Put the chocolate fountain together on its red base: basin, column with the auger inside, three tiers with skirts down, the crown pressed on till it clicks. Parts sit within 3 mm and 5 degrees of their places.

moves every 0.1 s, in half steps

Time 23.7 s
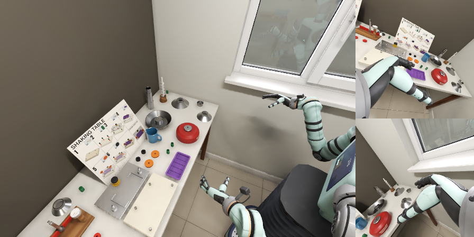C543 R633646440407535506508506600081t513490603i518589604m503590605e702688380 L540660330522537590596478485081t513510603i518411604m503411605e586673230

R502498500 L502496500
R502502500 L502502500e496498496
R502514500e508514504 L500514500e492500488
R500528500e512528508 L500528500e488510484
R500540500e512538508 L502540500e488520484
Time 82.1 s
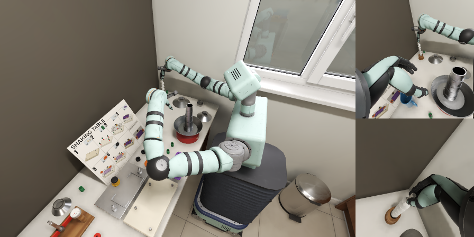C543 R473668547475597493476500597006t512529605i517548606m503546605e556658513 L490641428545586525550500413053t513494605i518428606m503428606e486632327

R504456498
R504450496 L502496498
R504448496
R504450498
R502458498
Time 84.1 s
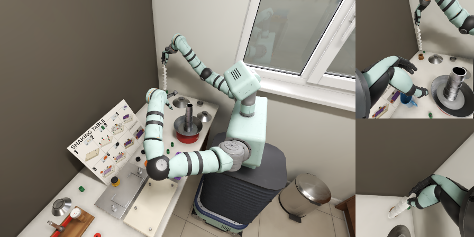C543 R481628529478597487445499584006t512529605i518547605m504546606e554640511 L490641427545586525550500413053t513494605i518428606m503428606e486632327

R533432435500470500500e506460500
R533434433500468498500e522446508
R537438431498468498500e536442515
R539442429498470500500e528448508
R539446427498470500500e518456500
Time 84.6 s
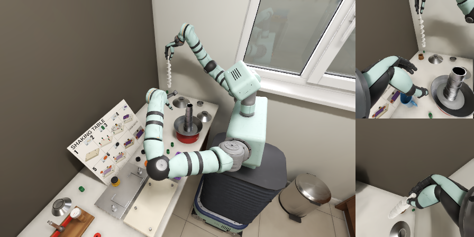C543 R490611511483597482423498564005t512529605i518547605m504546606e561627514 L490641428545586525550500413053t513494605i518428606m503428606e486632327

R539450425498468500500e520458502
R541456421498468500500e520460498
R541462419498468500500e510468494
R541466419498470500500e504478492
R541470417498470500500e500478490
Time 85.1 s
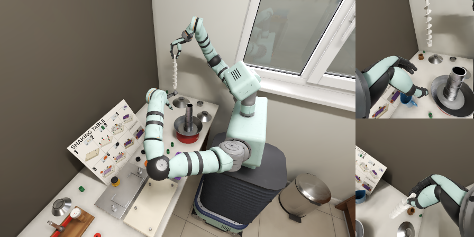C543 R500601489488597477408498539005t512529605i518547605m504546606e566617513 L490641428545586525550500413053t513494605i518428606m503428606e486632327

R543476415498468498500e498484490
R543480413498468498500
R541484413498470500500
R541488415498470500500
R541492421498470498500
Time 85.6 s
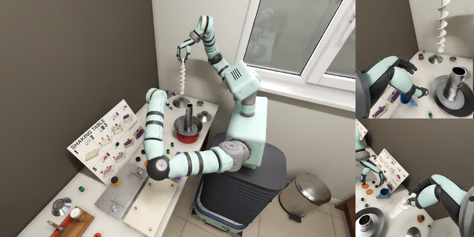C543 R511597466495597475401498512005t512529605i518547605m504546606e565612511 L490641427545586525550500413053t513494605i518428606m503428606e486632327

R539494427498472498500e480498484
R533496433498476500500t502507498
R529500440498480500500
R525500450498482500500
R521500462498486500500
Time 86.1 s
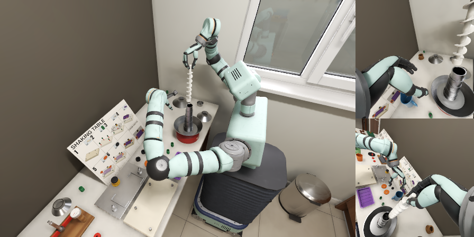C543 R519597448501597474401498490005t512529605i518547605m504546605e562610507 L490641427545586525550500413053t513494605i518428606m503428606e486632327

R514502474500490498500t502506498
R510502486t502505498i499495498m500499499
R506502494498498500500
R504502498
R502502500i500496498
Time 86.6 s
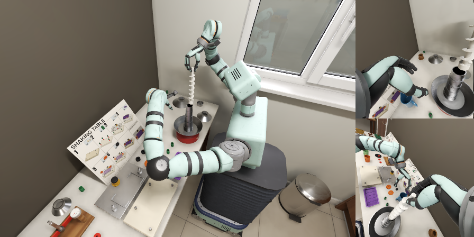C543 R521598444503597474401499485006t513528604i517547605m503546605e560611506 L490641427545586525550500413053t513494605i518428606m503428606e486632327

R502502500
R504502498
R504502498
R504502500
R502502500
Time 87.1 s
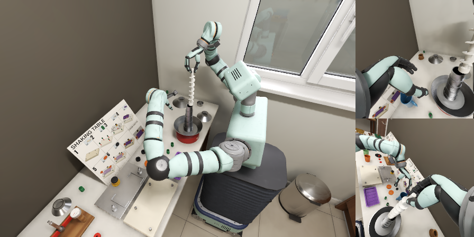C543 R521600444503596474401499485006t513528604i518547605m503546605e560612507 L490641427545586525550500413053t513494605i518428606m503428606e486632327

R502502500
hold
R502500500
Rt500505499
R504500500
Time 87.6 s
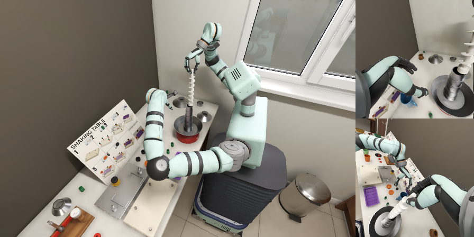C543 R521601444503596474401499485006t513528604i518547605m503546605e560613507 L490641427545586525550500413053t513494605i518428606m503428606e486632327

R504498500
hold
hold
hold
hold
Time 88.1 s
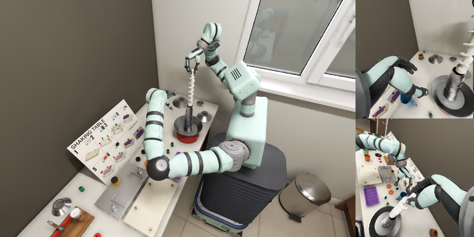C543 R521601444503596474401499485006t513528604i518547605m503546605e560613507 L490641427545586525550500413053t513494605i518428606m503428606e486632327

hold
R502498500
Re492508498
hold
hold
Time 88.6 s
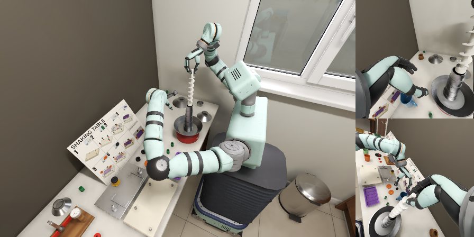C543 R521601444503596474401499485006t513528604i518547605m503546605e560613507 L490641427545586525550500413053t513494605i518428606m503428606e486632327

R504496500
hold
R504498502
hold
R502500502
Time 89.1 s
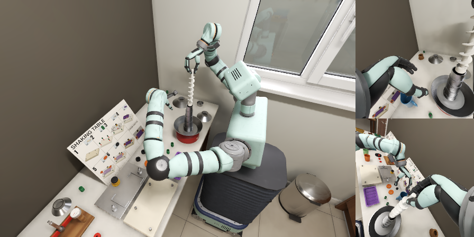C543 R521601445503596474401499485006t513528604i518547605m503546605e560613507 L490641427545586525550500413053t513494605i518428606m503428606e486632327

R502500504
hold
R504498502
R504500502
R502500502
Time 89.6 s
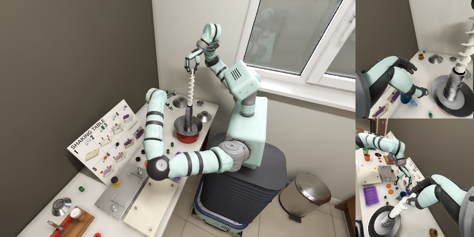C543 R521602446503596474401499485006t513528604i518547605m503546605e560614508 L490641427545586525550500413053t513494605i518428606m503428606e486632327

R502498502
hold
hold
hold
hold
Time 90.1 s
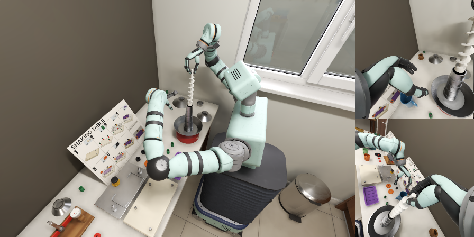C543 R521602446503596474401499485006t513528604i518547605m503546605e560614508 L490641427545586525550500413053t513494605i518428606m503428606e486632327

R502498500
R502500500
R504502498
R504504498
R504504500
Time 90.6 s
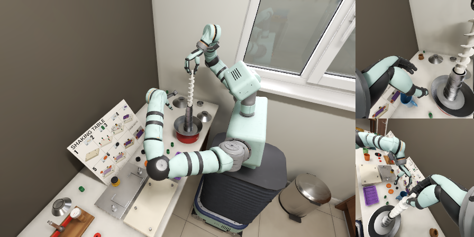C543 R521603446503596474401499485006t513528604i518547605m503546605e560615508 L490641427545586525550500413053t513494605i518428606m503428606e486632327

R502504500
R502502500
R504500500
hold
R502498498
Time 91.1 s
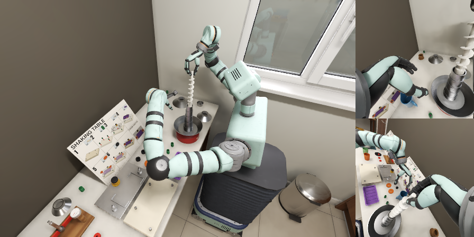C543 R521604446503596474401499485006t513528604i518547605m503546605e560616509 L490641427545586525550500413053t513494605i518428606m503428606e486632327

hold
hold
R502500502
R502502502
R500504504
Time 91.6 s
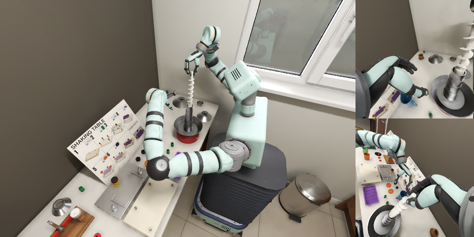C543 R521605446503596474401499485006t513528604i518547605m503546605e560617509 L490641427545586525550500413053t513494605i518428606m503428606e486632327

R498506504t499506499
R498510502502500500500
R500512500
R502514498502500500500e490520502
R502520496502500500500
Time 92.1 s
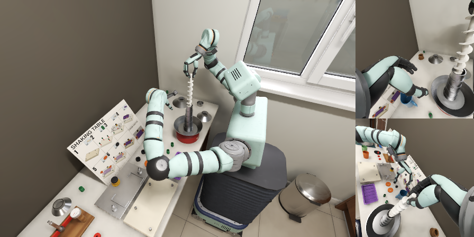C543 R520609447503597475401499485006t511529605i518547605m503547605e559620510 L490641427545586525550500413053t513494605i518428606m503428606e486632327

R504526494504500500500
R504532494504500500500
R504542492504500500500t502505498m500499500
R506552492504498500500e490540506
R506560494502498502500e488556508
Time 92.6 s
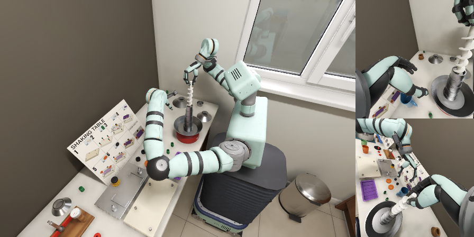C543 R521620445503598479401500485006t512529604i518547605m503547605e558626512 L490641427545586525550500413053t513494605i518428606m503428606e486632327

R504568496502498504500e492564510
R504570498504498506500t501506498e496564510
R504568498504500506500t501507498i499495498m500498499e498566510
R504562498504500506500t501506498e498564506
R502552500t501507498e498558502
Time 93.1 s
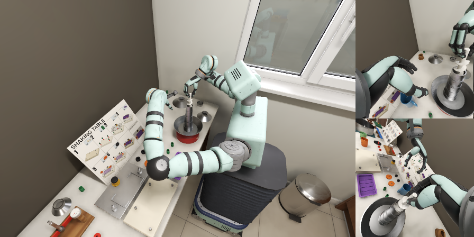C543 R521640445498598481401495484005t512529604i518547605m503546605e557643514 L490641427545586525550500413053t513494605i518428606m503428606e486632327

R502540500502500502500t501505499i500496499m500499500e502546504
R502530500e502536502
R504520498
R504514498
R502510500
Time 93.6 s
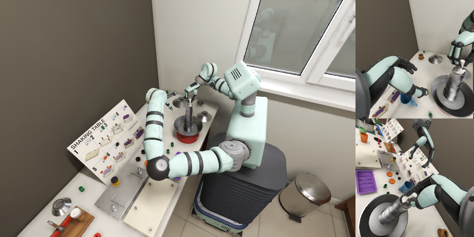C543 R521649445497598482402494484006t512529604i518547605m503546606e558651515 L490641427545586525550500413053t513494605i518428606m503428606e486632327

R502506500
R502502498
hold
R502496500
hold
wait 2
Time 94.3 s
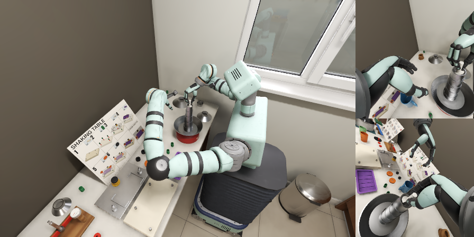C543 R521650445497598482402494484006t512529604i518547605m503546606e558652515 L490641427545586525550500413053t513494605i518428606m503428606e486632327

R502502500498500498500
R502506500498500496500
R502506500498500494500
R502504500498500494500
R502502498
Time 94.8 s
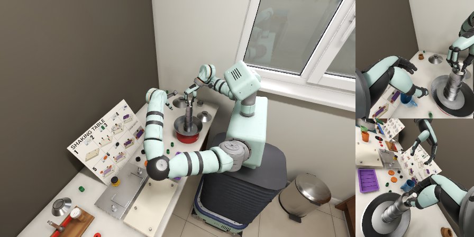C543 R521652445501598480401498484006t512529604i518547605m503546606e558654515 L490641427545586525550500413053t513494605i518428606m503428606e486632327

hold
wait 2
Rt500503499i500498499
R502494500t500501500i500499500m500499500
Rt500499500i500501500m500501500
Rt500498500i500502500m500502500
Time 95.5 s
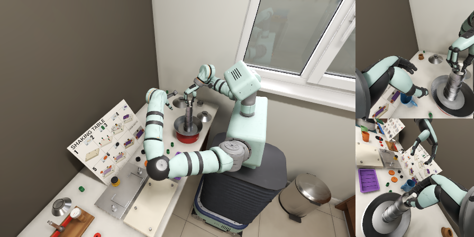C543 R521652445501598480401498484007t512528605i518548605m503547606e558653515 L490641427545586525550500413053t513494605i518428606m503428606e486632327

Rt500498500i500503500m500503500
R504496500t500497500i500503500m500504500
R504484500t500492500i500508500m500511500
R502468500t500487500i500513500m500515500
R502456498t501483500i500517500m500516500e492470496
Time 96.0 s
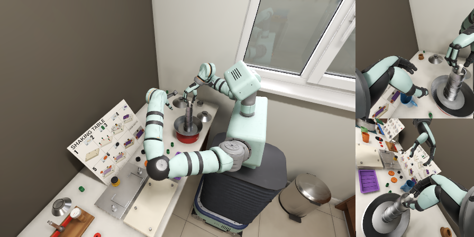C543 R521648445501598480401498484024t512520605i518556605m503557606e558650515 L490641427545586525550500413053t513494605i518428606m503428606e486632327

R502446498t501482500i500519500m500518500e492464496
R502440498t500481500i500519500m500519499e496456498
R504438500t500482499i500517500m500519499e498454496
R504450500t500489499i500512499
R502466498i499506500
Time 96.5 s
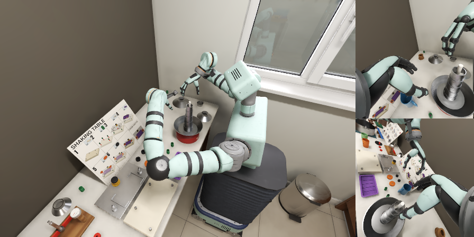C543 R521634445501598480401498484077t513494604i518583605m503584605e557637514 L490641427545586525550500413053t513494605i518428606m503428606e486632327

R502482498 L502498500
R502492500
hold
hold
B500501499
B499507493
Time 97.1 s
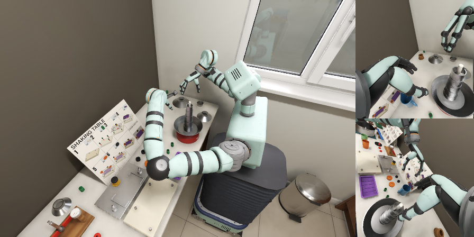C543 R521632445501598480401498484080t513493604i517585605m503586605e557636513 L490641428545586525550500413053t513494605i518428606m503428606e486632327

B496519482
R502496492500500500500 B494533469
B493544458
B492552450
B491557446
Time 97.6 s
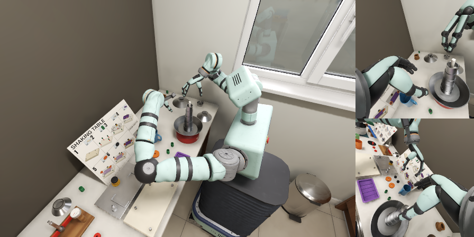C543 R523632435498598480400498497080t513493604i517585605m503586605e568635499 L490641423548586519538500408053t513494605i518428606m503428606e474632323

B491558445
B491555447
B492549452
B493540461
B495529473
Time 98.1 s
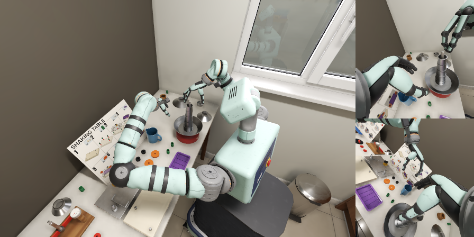C543 R524632422495598481401498516080t513493604i517585605m503586605e580636477 L489641415551586510520500402053t513494605i518428606m503428606e455632322

B497515486
hold
hold
hold
hold
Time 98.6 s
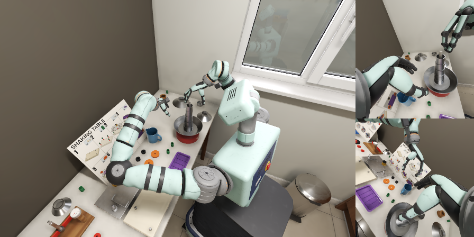C543 R525632422494598480402498518080t513493604i517585605m503586605e582636473 L490641416550586508517499402053t513494605i518428606m503428606e452632322

hold
hold
R502498500
hold
hold
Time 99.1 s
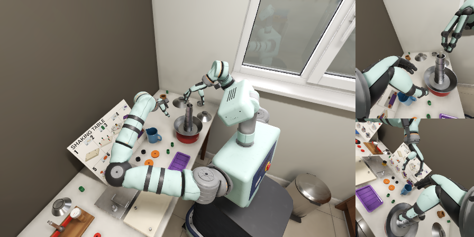C543 R524632421494598481402498518080t513493604i517585605m503586605e582636473 L489641415551586509518500402053t513494605i518428606m503428606e452632322

R502498502
R500498512498504502500
R500500528498508502500
R499506552496512504500
R497510574492516508500e528554512
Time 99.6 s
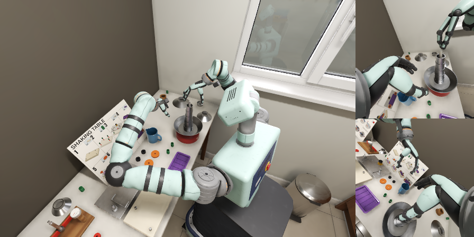C543 R523633428491597479403496524080t513493604i517585605m503586605e586640475 L489641415551586509518500402053t513494605i518428606m503428606e452632322

R495516590490520508500e530566510
R492522600490524508500e530568506
R494528602492526510500e528574502
R494536600492524510500e522578496
R492540598492524508500e514576490
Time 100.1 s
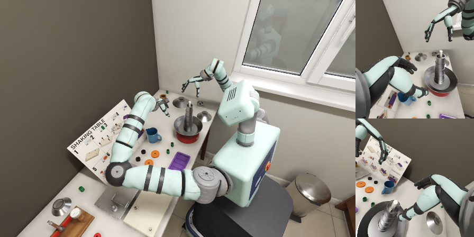C543 R521640455478593472411492544080t513493604i517585605m503586605e594659476 L489641415551586509518500402053t513494605i518428606m503428606e452632322

R492544596492526508500e508574486
R493548594490526510500e502576482
R493552592490526510500e496572476
R495554592492526508500e490566472
R495556590492526508500e486562470
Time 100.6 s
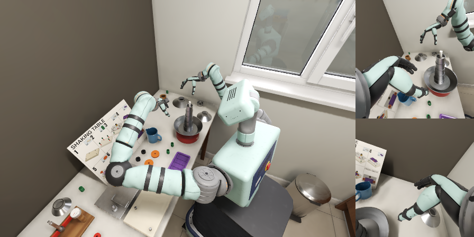C543 R519654482463588470424491565080t513493604i517585605m503586605e595678471 L489641415551586509518500402053t513494605i518428606m503428606e452632322

R493558586492526510500
R493560586492526510500
R493562586492526510500
R493564584490526510500
R493566582490526510500
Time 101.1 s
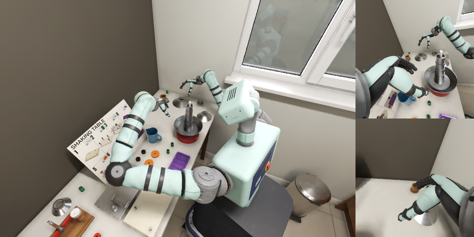C543 R517671506449581471442493581080t513493604i517585605m503586605e593689465 L489641415551586509518500402053t513494605i518428606m503428606e452632322

R493566580492526510500
R493568578492526508500
R495568578492526510500
R493568576492526510500
R493568570492526508500
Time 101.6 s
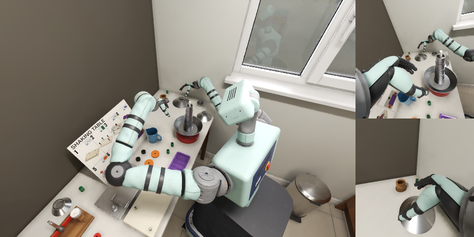C543 R515691529436573476463498593080t513493604i517585605m503586605e590691463 L489641415551586509518500402053t513494605i518428606m503428606e452632322

R495562556494520506500
R495556538498516506500
R498544520500510504500
R498532506
R498516498
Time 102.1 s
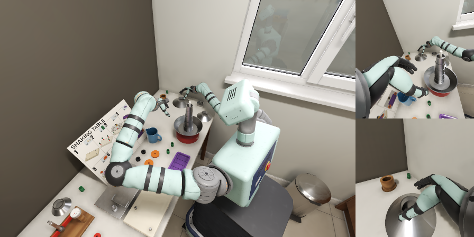C543 R514706539431570481474500597080t513493604i517585605m503586605e588691462 L489641415551586509518500402053t513494605i518428606m503428606e452632322

hold
hold
hold
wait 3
R500494496
hold
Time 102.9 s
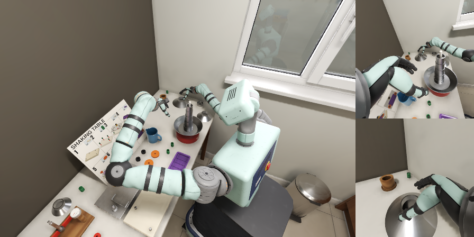C543 R514706539431570482474500597080t513493604i517585605m503586605e588691462 L489641415551586509518500402053t513494605i518428606m503428606e452632322

hold
hold
R500504498t500507500i500497500m500494500
R500514498
R500520496t500506500
R500520496t500506500i500497499m500495500
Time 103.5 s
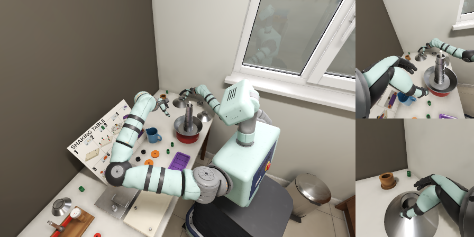C543 R513710539431570482474500597069t513500604i517582606m503580605e587692461 L489641415551586509518500402053t513494605i518428606m503428606e452632322

R500518496t500507500i500496499m500494500
R500514496t500507500i500496500
R500506498t500506500i501494500m500495500
Rt500501500i501493500m500495500
Rm500495500
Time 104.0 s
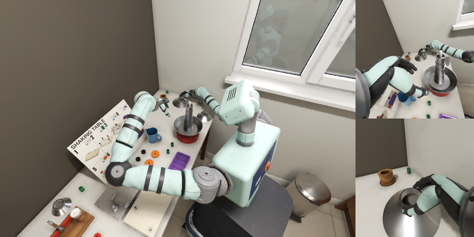C543 R513714539431570482474500597055t513506604i518574605m503574605e587692461 L489641415551586509518500402053t513494605i518428606m503428606e452632322

Ri500494500m501500500
Rt500502500i500498500
Rt500512500i499494500m500497500
Rt501522498i499488500m500493500
Rt501528496i499484499m500491499
hold
Ri500483498m500491499
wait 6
R502486496
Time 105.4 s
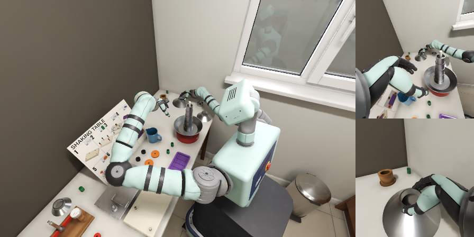C543 R513713539431570482474500597051t512508605i518571605m504572605e587692461 L489641415551586509518500402053t513494605i518428606m503428606e452632322

R502474496
R500462498
R500456498
R502460498
R504470496
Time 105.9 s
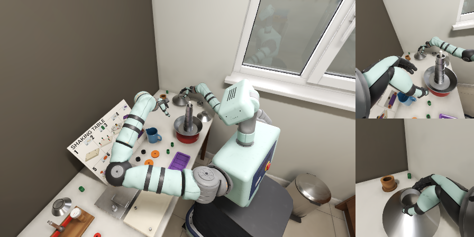C543 R513705539431570482474500597051t512508605i518571605m504572605e587691462 L489641415551586509518500402053t513494605i518428606m503428606e452632322

R502482496t503526495
hold
hold
hold
R502484488500498500500
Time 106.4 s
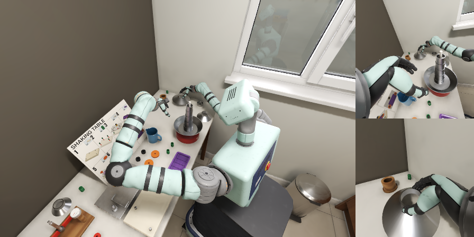C543 R513703538431570482474500597051t512508604i518571605m504573605e587690462 L489641415551586509518500402053t513494605i518428606m503428606e452632322

R504470476500496500500
R507454462500492500500e498508494
R507438450500488500500e498508496
R507424442500484500500
R507418436500482500500
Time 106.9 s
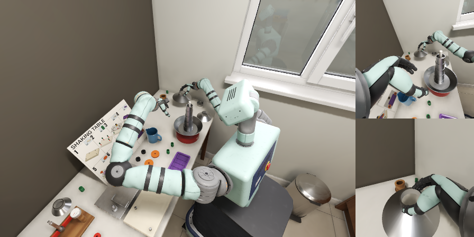C543 R514688526433570475464499593051t513508604i518571605m504573605e589693461 L489641415551586509517500402053t513494605i518428606m503428606e452632322

R507416432500482500500
R509416432500482500500
R509414432498482500500
R507416430498482498500
R507416428500480498500
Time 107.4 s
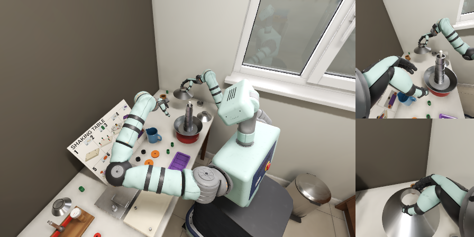C543 R516667507439571465450500587051t513508604i518571605m504572605e590690464 L489641415551586509517500402053t513494605i518428606m503428606e452632322

R509416428500480500500
R509418428500482500500e498464520
R509420426500482500500e496460520
R509424422498480500500e502454522
R509426420498482500500e506452522
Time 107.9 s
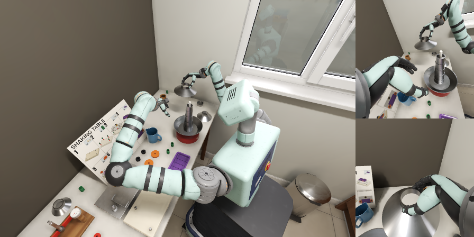C543 R518646487446571456437500577051t513508604i518571605m504572605e592680470 L489641415551586509517500402053t513494605i518428606m503428606e452632322

R509430416500482500500e504450522
R509436412500480498500e502450518
R509444408498480498500t504526495e500454514
R511454406498482500500e500462512
R511470412500484500500e498476508
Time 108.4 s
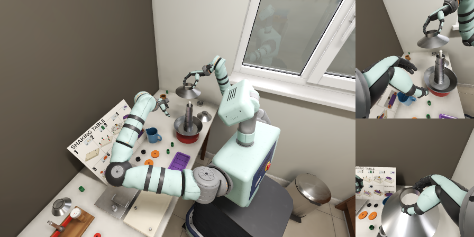C543 R520633462454572448425500566051t514508605i518571605m503572605e593667475 L489642415551586509517500402053t513494605i518428606m503428606e452632322

R509484420500486500500e496486502
R507498428498486500500e494498498
R509510436498488500500e494510496
R507526454500492500500t501526495e496526494
R504538470500494500500e498540488
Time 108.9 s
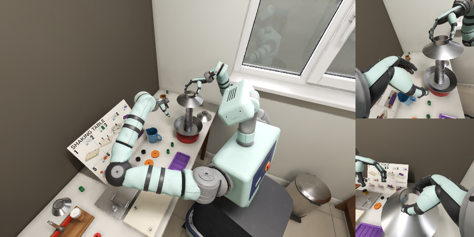C543 R522637446459572444419500559051t514508605i518571605m503572605e593667474 L489641415551586509517500402053t513494605i518428606m503428606e452632322

R502546486e502552484
R502548494e504554482
R502542498e504548482
R502530500e502536486
R502514498
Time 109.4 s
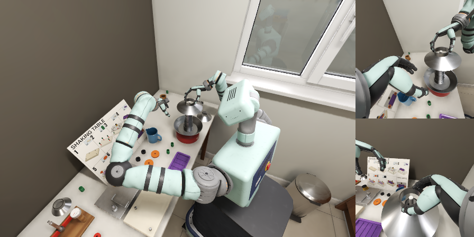C543 R522648445460572443419500558051t514508605i518571605m503572605e594680470 L489641415551586509518500402053t513494605i518428606m503428606e452632322

R502502498
Rt500526495
hold
hold
hold
